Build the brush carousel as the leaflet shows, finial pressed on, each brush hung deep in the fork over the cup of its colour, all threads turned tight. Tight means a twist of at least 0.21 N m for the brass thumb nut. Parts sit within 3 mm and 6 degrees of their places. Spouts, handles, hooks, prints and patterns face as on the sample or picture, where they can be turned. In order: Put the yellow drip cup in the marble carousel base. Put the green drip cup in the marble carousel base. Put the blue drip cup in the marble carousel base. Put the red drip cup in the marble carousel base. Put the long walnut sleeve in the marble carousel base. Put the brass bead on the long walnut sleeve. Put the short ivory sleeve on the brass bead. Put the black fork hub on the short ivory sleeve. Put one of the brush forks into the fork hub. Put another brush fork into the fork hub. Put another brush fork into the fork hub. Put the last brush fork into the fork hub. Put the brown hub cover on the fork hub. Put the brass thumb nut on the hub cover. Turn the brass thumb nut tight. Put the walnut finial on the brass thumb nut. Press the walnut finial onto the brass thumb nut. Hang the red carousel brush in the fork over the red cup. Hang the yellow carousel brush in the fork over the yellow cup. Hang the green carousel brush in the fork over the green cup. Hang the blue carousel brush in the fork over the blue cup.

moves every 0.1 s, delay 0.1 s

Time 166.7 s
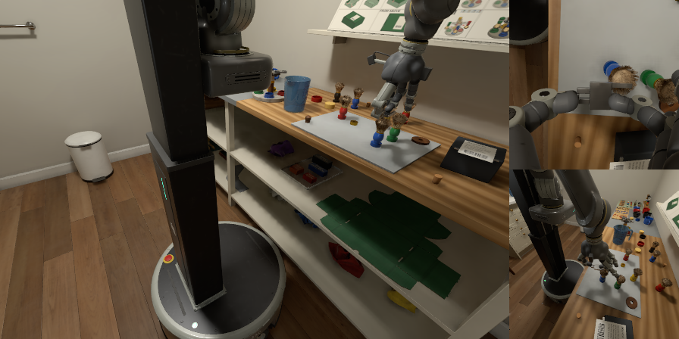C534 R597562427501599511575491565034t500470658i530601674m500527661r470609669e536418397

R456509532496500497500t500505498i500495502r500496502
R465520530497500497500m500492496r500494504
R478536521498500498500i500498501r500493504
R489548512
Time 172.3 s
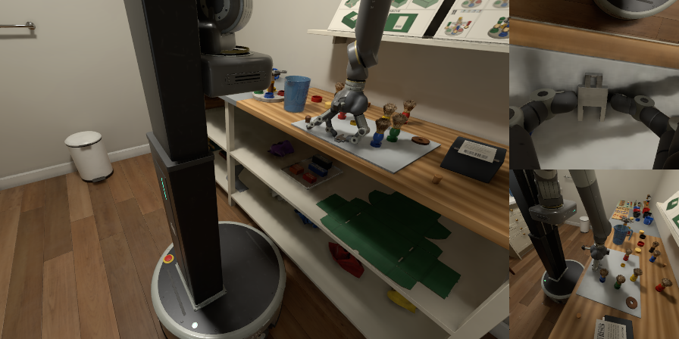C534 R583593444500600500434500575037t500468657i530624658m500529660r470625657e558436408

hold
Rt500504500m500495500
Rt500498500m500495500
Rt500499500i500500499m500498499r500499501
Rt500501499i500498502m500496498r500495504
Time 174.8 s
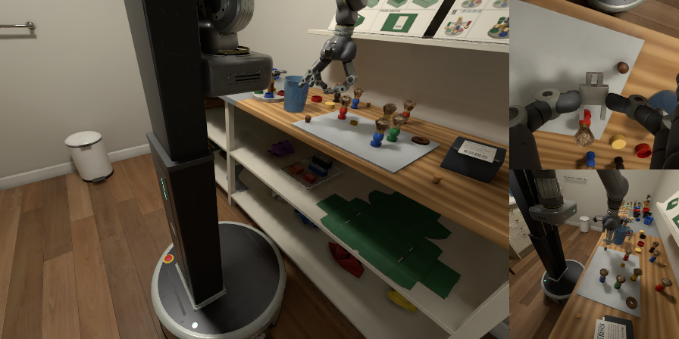C534 R570556477498600506423495563027t500473658i530606671m500524661r470596676e538417413

R479489557504492501500i500493504
R479488557504492501500
R479488557504492501500
R479488557504492500500
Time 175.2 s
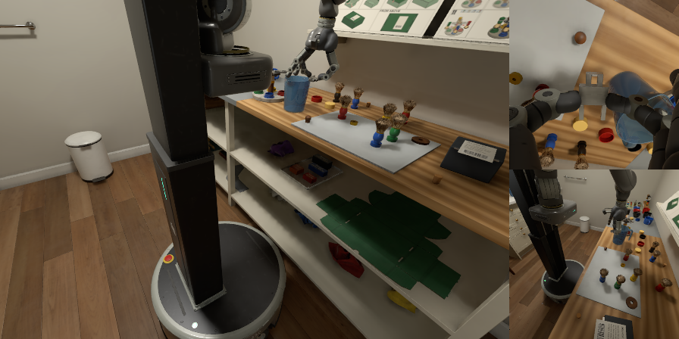C534 R560551503496599510416491553027t500473658i530599675m500524661r470595677e541419424

R479488557504492500500
R479488557504492500500e510512527
R478488557504492500500
R479488557504492500500
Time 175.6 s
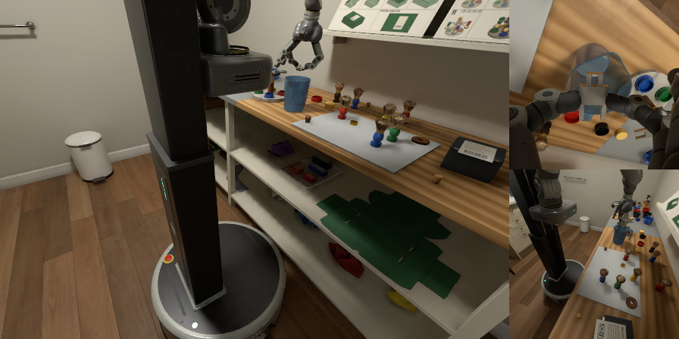C534 R550546528494599514410489541027t500473658i530599675m500524661r470595677e545424437

R479488557505492500500
R478489557505492500500
R479488557504492499500
R479488557504492499500
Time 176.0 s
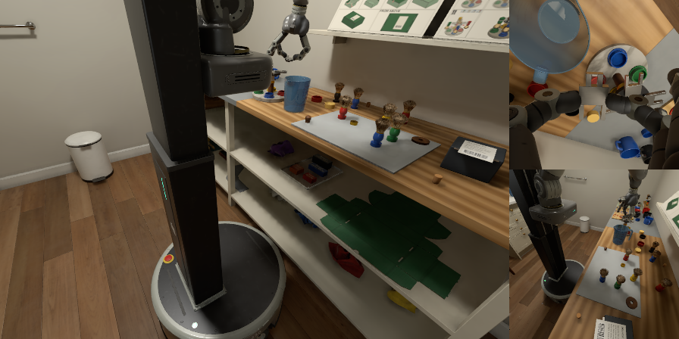C534 R540540553492598519405486529027t500473658i530599675m500524661r470595677e545431453

R479488557505492499500
R480490554505492499500
R482494549504493499500
R486509537503495499500
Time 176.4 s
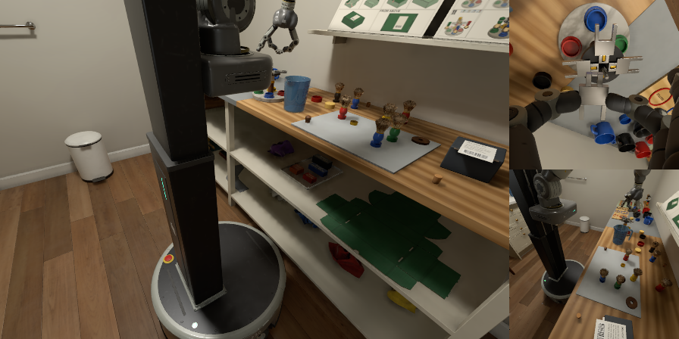C534 R530536578490597523402486517027t500473658i530599675m500524661r470595677e542439470

R491524525503497499500e502522521
R497536512
R500542503
R500535499
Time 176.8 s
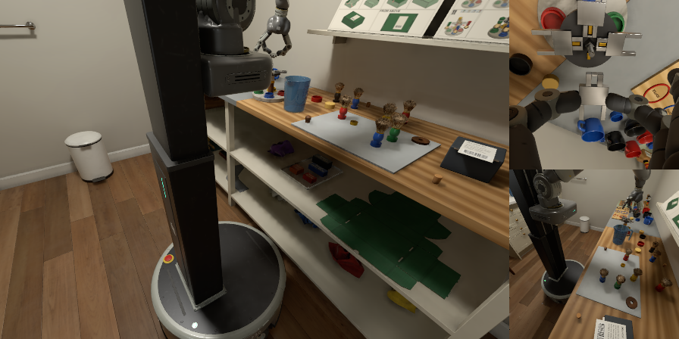C534 R527547587490596525402487512027t500473658i530599675m500524661r470595677e542448478

R501522499
R501509498
hold
hold
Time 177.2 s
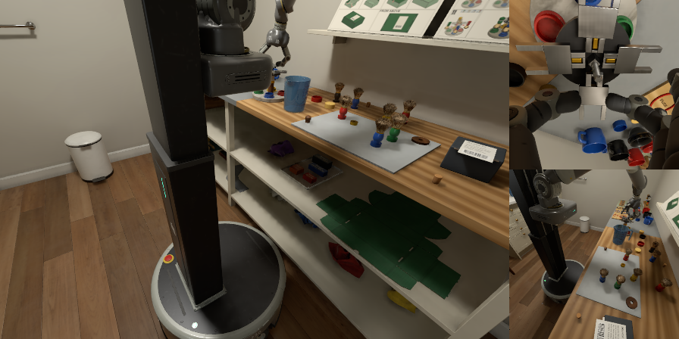C534 R527556587490596526402487512027t500473658i530599675m500524661r470595677e543450479

hold
R501502499500499501500
R502504499500499502500
R502505499
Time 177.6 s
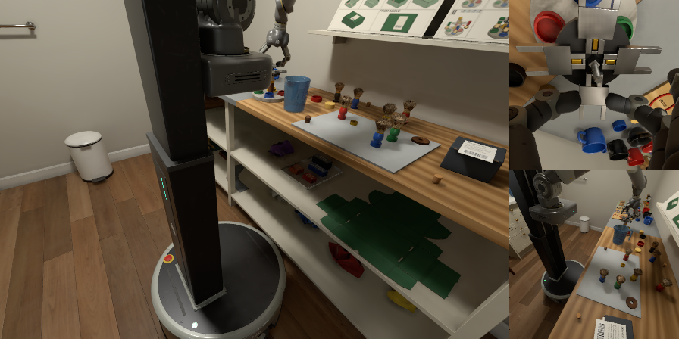C534 R527557587489596526402486512027t500473658i530599675m500524661r470595677e544451479

R500504499
R499502500
R499501501
R499501501
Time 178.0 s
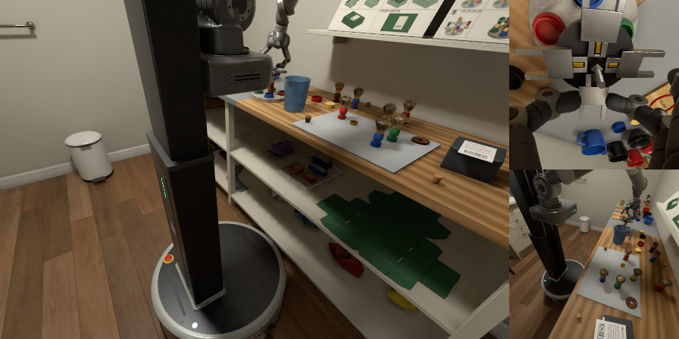C534 R527558587488596526402485512027t500473658i530599675m500524661r470595677e545452479

R499501502
R500500502500500499500
R500500501499501498500
R500502501495502496500
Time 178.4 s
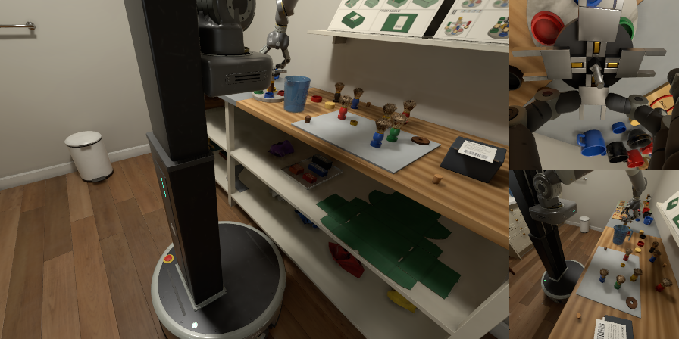C534 R527558588489596525402486512027t500473658i530599675m500524661r470595677e544452480

R500504502491502494500
R499506502488501494500
R499506501487501495500
R500504501491501497500
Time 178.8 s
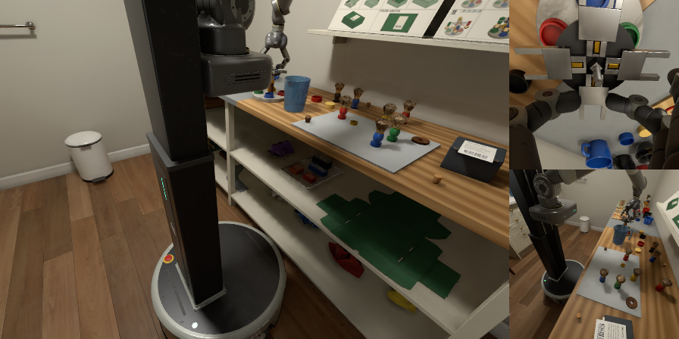C534 R527560588497599512401496515027t500473658i530599675m500524661r470595677e535455490

R500501500
hold
R500500499
hold
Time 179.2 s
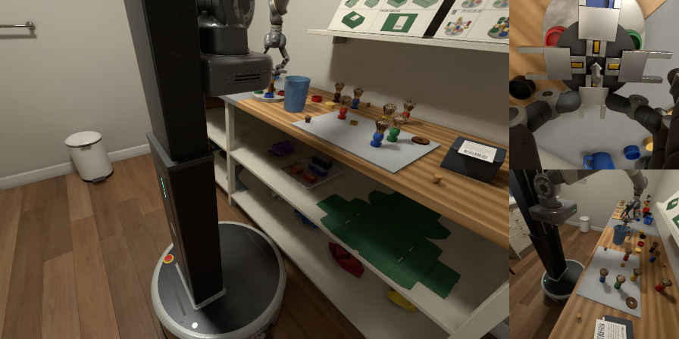C534 R527561588499600506401498516027t500473658i530599675m500524661r470595677e533456492

R499500500500498500500
R499500500500497500500
hold
hold
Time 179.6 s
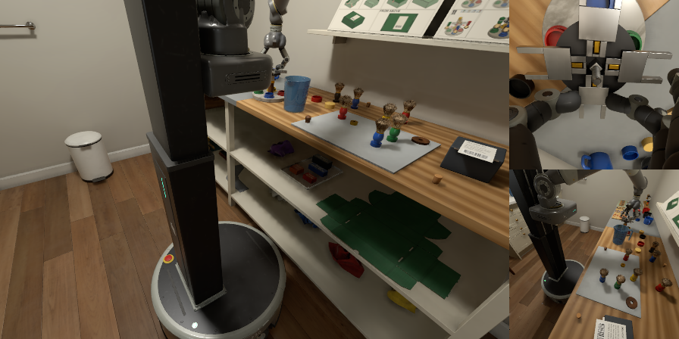C534 R527561588499600506401498514027t500473658i530599675m500523661r470595677e533456492

hold
R500499500t500504498i500499500m500493498
Rt500501499m500498499
Rt500499500i500501500m500501500
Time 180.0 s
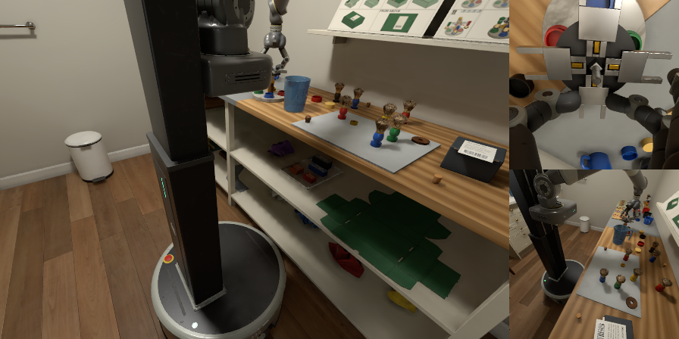C534 R527561588499600506401498514027t500473658i530598675m500523661r470595677e533456492

Rt500498500i500501500m500502500
Rt500496500m500504500
R500498499t500496500i500509495m500506500r500511494
R500492499i500514491r500517491
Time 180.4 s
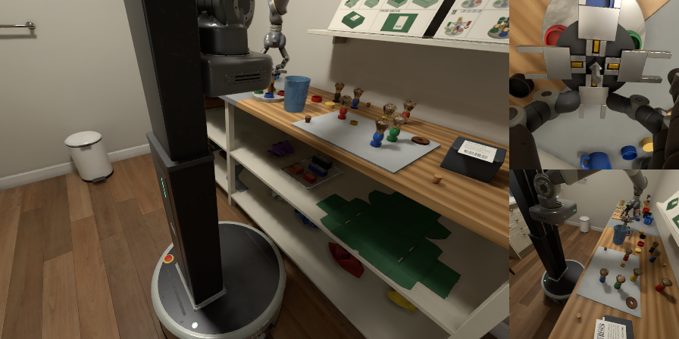C534 R527561588499600506401498514032t500470658i530599675m500526661r470595677e533456491

R500482500i500515491r500522486
R500466500i500513491r500518487
R500451500i500512490r500510492
R500441500i500509493m500500499r500508494e493478490
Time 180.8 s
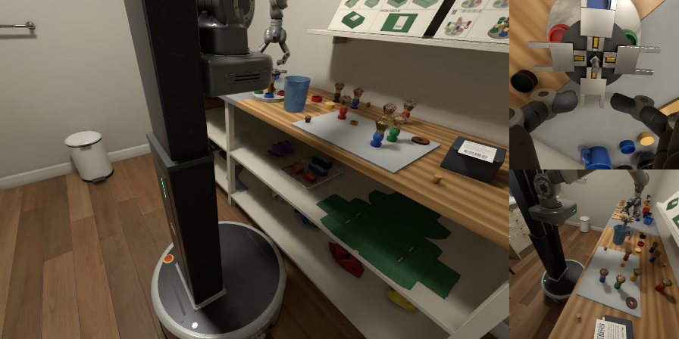C534 R527550588499600506401498513038t500468658i530617664m500530661r470618662e531449489

R500436499e491478490
R502436494500501500500i500505496e490476488
R503439487499503500500t500496500m500504500r500502498e491475484
R506451474499506500500t500494502m500507504
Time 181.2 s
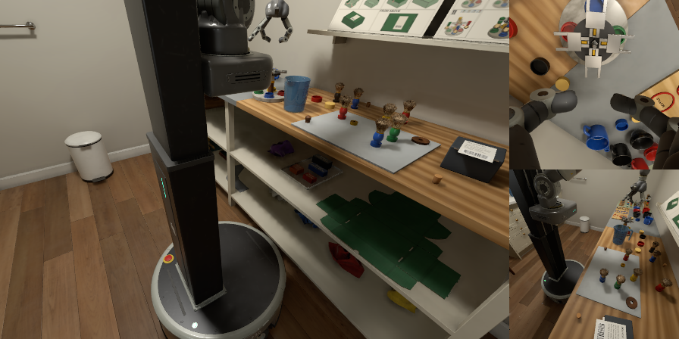C534 R527522586499600507401498515038t500468658i530624657m500530660r470624658e527439482

R510467461499508501500i500501499
R513488447499510501500m500504503
R516504440499512501500
R519513438498513501500
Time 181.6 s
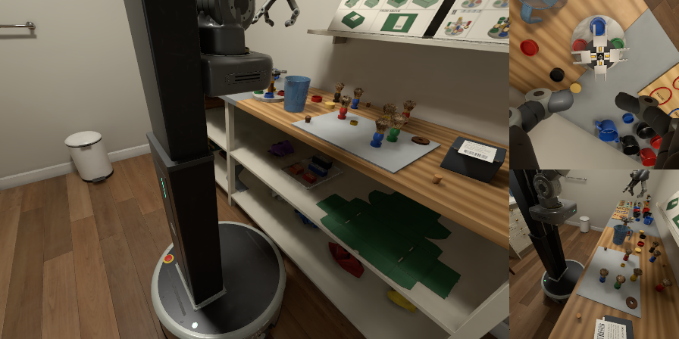C534 R532511568500600507404498527050t500463660i530623659m500536664r470625657e529424463

R524516440498513501500
R528517443498514501500
R532516445499514501500e500487464
R537516447499513501500
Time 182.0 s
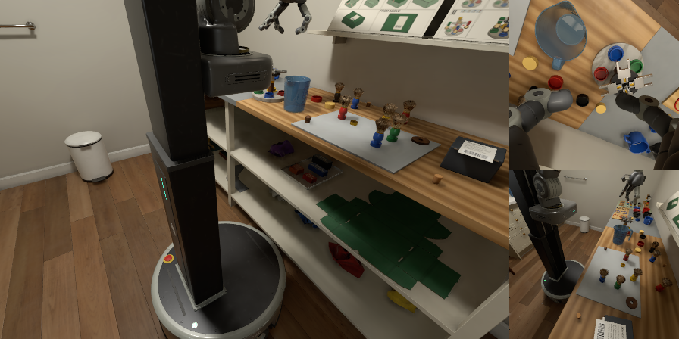C534 R543518542500600505412498547051t500462660i530623659m500537664r470625657e528415444

R540516449499513501500
R543516453498513501500
R545515457498513501500
R548516458499513501500
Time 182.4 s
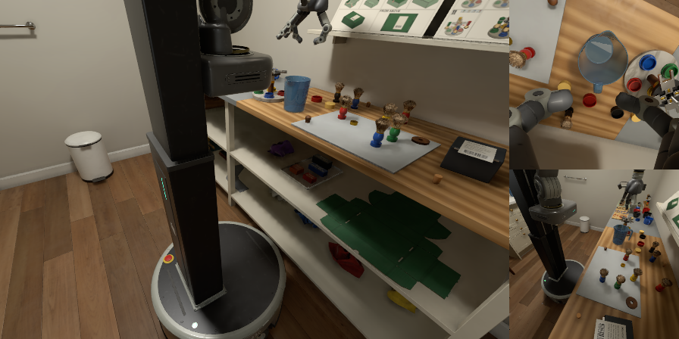C534 R562525520500600504423497563051t500462660i530623659m500537664r470625657e530413434

R549516459499512500500
R550515460499512500500
R550515460499512500500
R550515460499513500500
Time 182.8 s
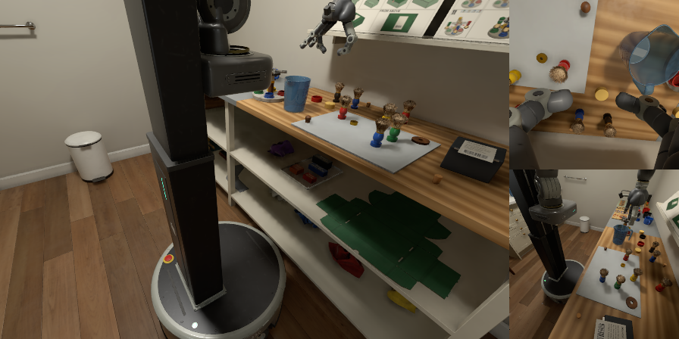C534 R584532503499600503436497577051t500462660i530623659m500537664r470625657e537416428

R549515460499513500500
R549515460499512499500e521515486
R549515460499512499500
R550515460499513500500
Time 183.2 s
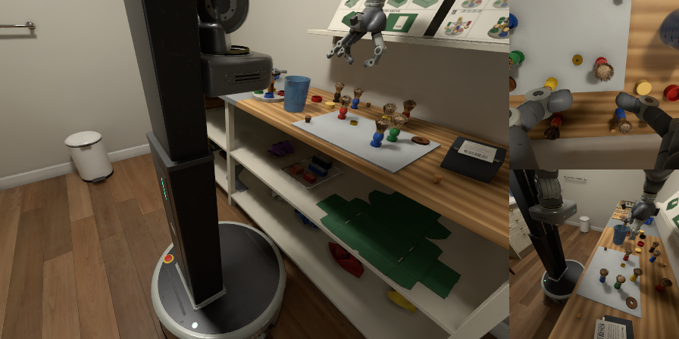C534 R606539485499600502452498588051t500462660i530623659m500537664r470625657e546423422

R550515460499513500500
R549516460499512499500
R549515460499512499500
R549515460499513499500
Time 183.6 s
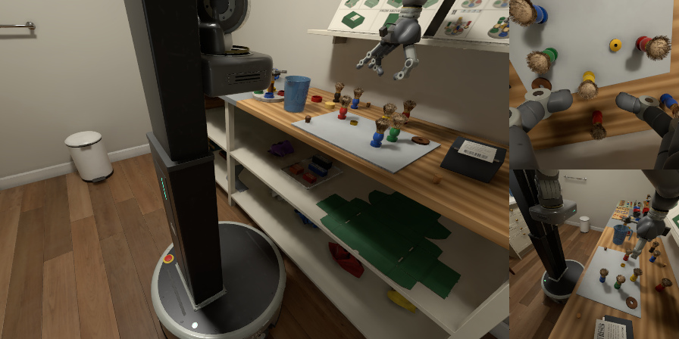C534 R629545468499600501470498595051t500462660i530623659m500537664r470625657e557433419

R550516460499513499500
R548519462499512499500
R543525465500511499500
R531539475500508499500
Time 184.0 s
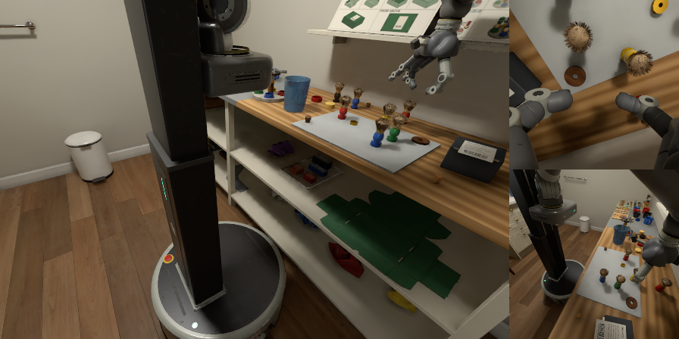C534 R650553451499600500489499599051t500462660i530623659m500537664r470625657e568449417

R519551485499504499500e518538496
R509555495
R502552500
R499539502500500498500
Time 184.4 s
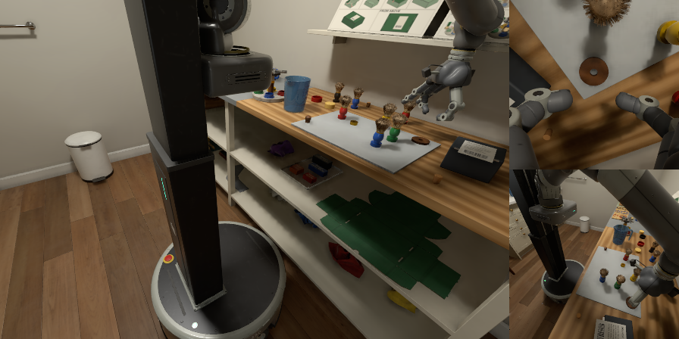C534 R658575445499600500495500600051t500462660i530623659m500537664r470625657e575465416

R499524502
R499510501
hold
hold
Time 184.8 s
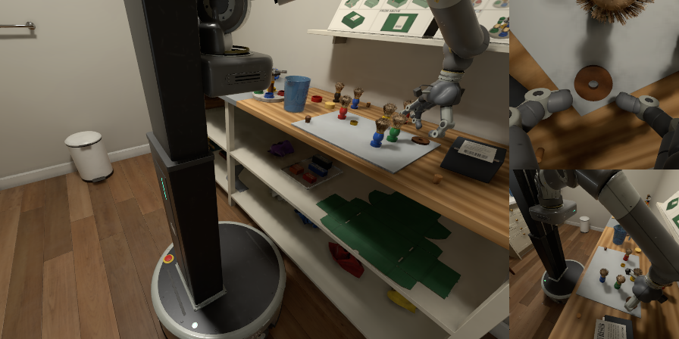C534 R658584445500600500496500600051t500462660i530623659m500537664r470625657e576468416

hold
hold
hold
R500500501
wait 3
R500503499
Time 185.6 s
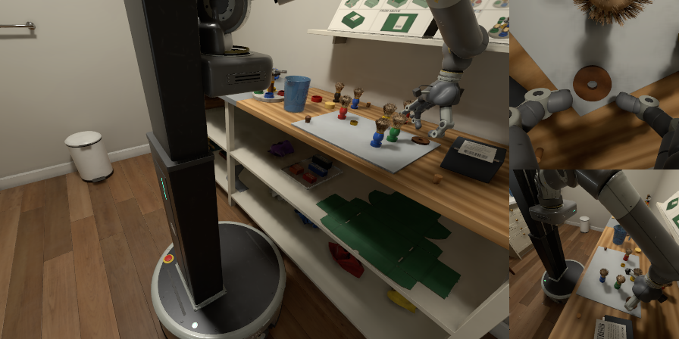C534 R658584445500600500495500600051t500462660i530623659m500537664r470625657e576468417

R500508499
R500513499
R500516500
R500513500
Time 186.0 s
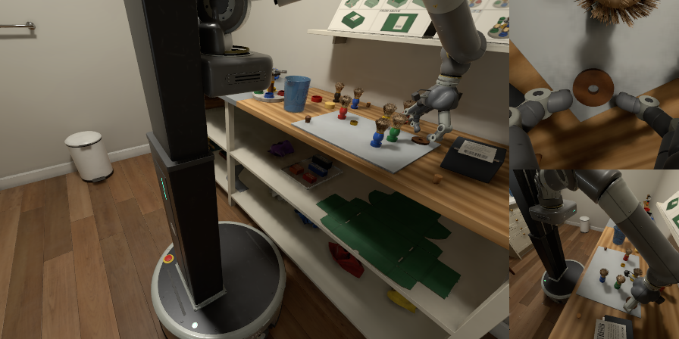C534 R658589445500600500495500600051t500462660i530623659m500537664r470625657e577471417

R500509500t500505498m500496496
R500506500m500495496
R500504500
R500502501t500497500m500501500
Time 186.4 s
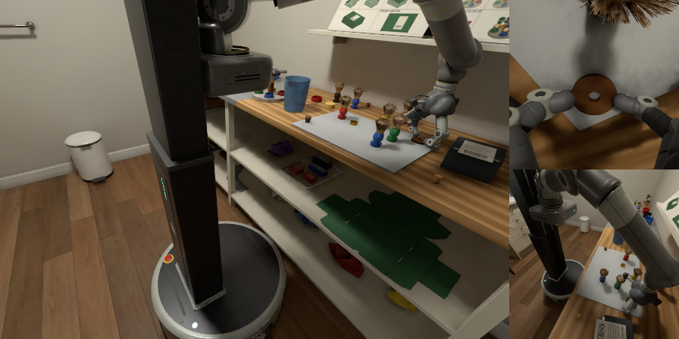C534 R658592445500600500495500600045t500465659i530623659m500534660r470625657e577473417

Rt500499500i500501499m500497499r500498502
Rt500501500i500498502m500496499r500494505
R500501500t500503499i500496503r500493506
Rt500503498i500496503m500496499r500492506
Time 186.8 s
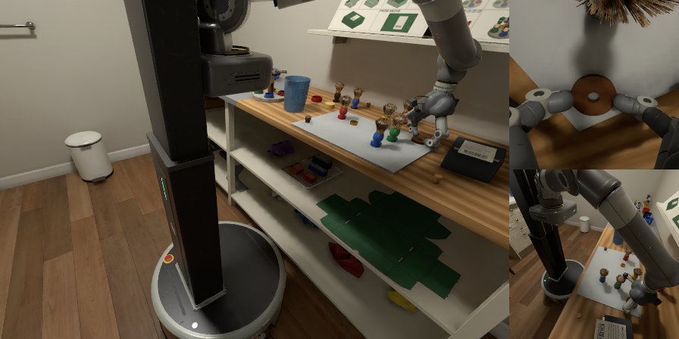C534 R658593445500600500495500600045t500464659i530620661m500533660r470620661e577473417

Ri500497502r500492506
R500500500r500493505
R500494500500500501500i500502498
R500485500
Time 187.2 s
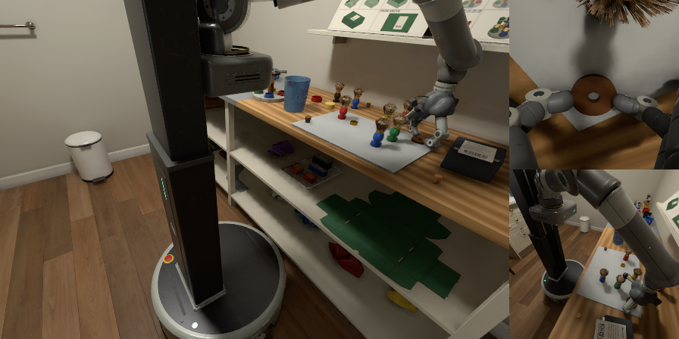C534 R658592445500600500495500600044t500464658i530613667m500532660r470612667e577473417

R499469500t500503499i500503497m500496498r500498502
R497455501t500504499i500503498m500495498r500496503
R493445505500499500500i500503498m500494498r500494503
R486443510t500505499i500502499m500493498r500496502
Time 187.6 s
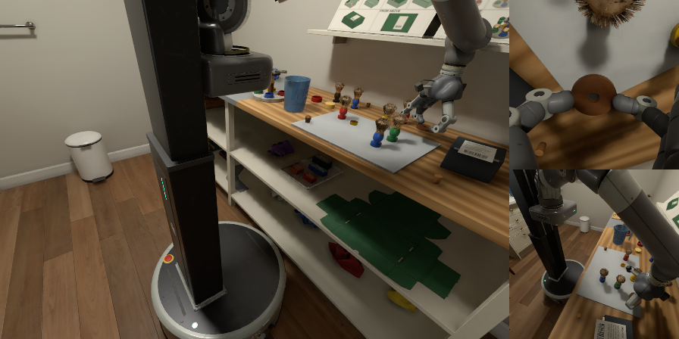C534 R656574446500600500495500600044t500464658i530612667m500532660r470608670e573460416

R475448516500498501500i500499501m500492497r500495503e479457498
R465457522500496501500t500506498i500497502m500491497r500493504
R457471528500496501500i500497502r500492504
R451484534500495501500
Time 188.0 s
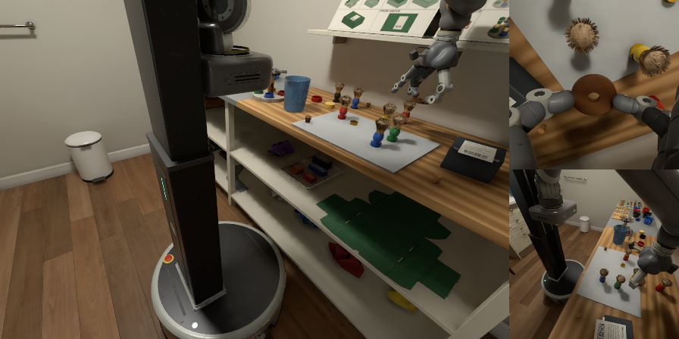C534 R642555455500600501490499600044t500464658i530609670m500532660r470600674e563441416

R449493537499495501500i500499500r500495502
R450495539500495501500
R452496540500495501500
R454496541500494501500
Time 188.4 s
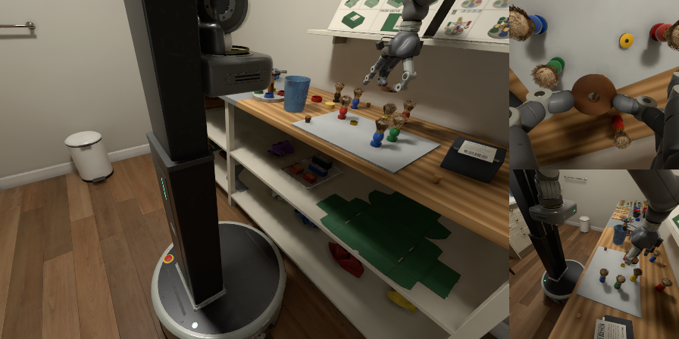C534 R622553469500600500483500599044t500464658i530603673m500532660r470596675e555432420

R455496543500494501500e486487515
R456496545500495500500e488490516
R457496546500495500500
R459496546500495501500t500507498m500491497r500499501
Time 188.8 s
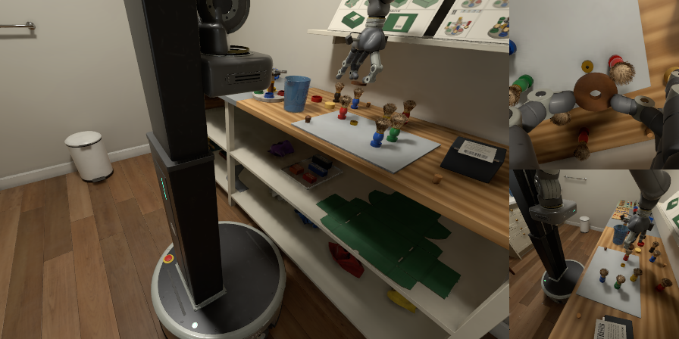C534 R600551491500600500474500597033t500469656i530602674m500525657r470596676e547424430

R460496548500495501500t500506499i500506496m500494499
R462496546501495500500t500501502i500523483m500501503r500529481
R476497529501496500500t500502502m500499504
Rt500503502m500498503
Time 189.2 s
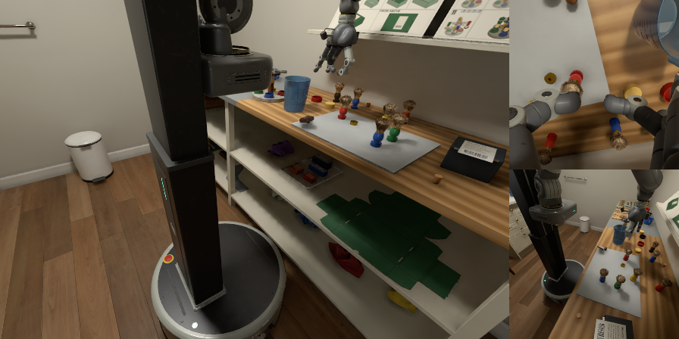C534 R584549509500600500467500595027t500472657i530617664m500523659r470616664e543423439

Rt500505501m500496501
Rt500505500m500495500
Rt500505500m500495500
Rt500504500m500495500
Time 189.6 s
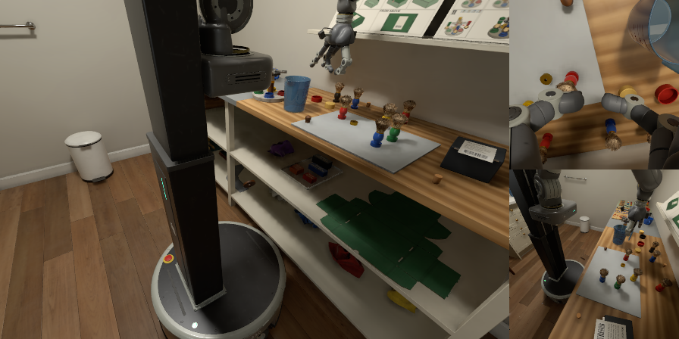C534 R584549508500600500467500595016t500477658i530624657m500517660r470624657e543423439

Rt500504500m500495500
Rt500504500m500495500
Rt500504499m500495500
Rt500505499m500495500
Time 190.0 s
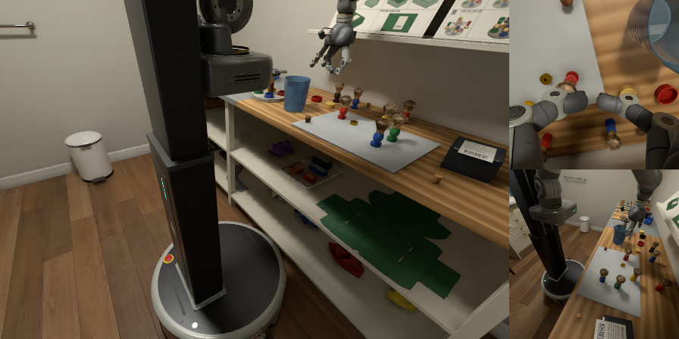C534 R585549508500600500467500595006t500481658i530624657m500511660r470624657e543423439

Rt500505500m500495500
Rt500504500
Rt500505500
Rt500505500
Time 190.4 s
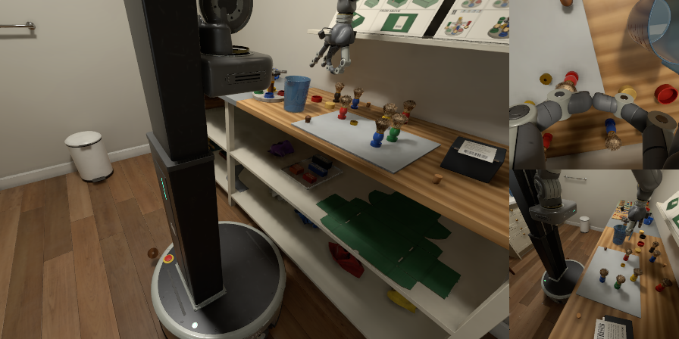C534 R585549508500600500467500595000t500486658i530624657m500507661r470624657e543423439

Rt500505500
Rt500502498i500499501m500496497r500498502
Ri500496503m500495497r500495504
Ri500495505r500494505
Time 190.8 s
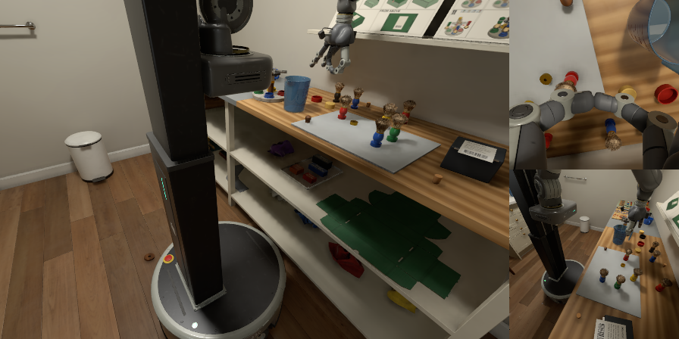C534 R585549508500600500467500595000t500488658i530623659m500508660r470622659e543423439

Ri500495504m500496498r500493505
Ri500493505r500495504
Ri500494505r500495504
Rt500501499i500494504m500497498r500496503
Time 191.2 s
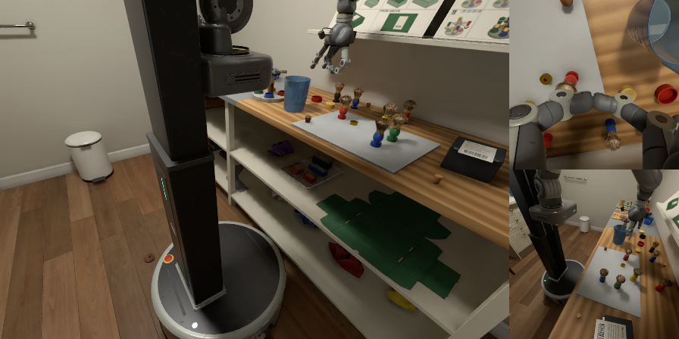C534 R585549508500600500467500595000t500488658i530615665m500507660r470615664e543423439

Ri500496503r500495504 B500500501
Ri500498501 B499500505
Ri500498501m500498499 B499500511
B499500518
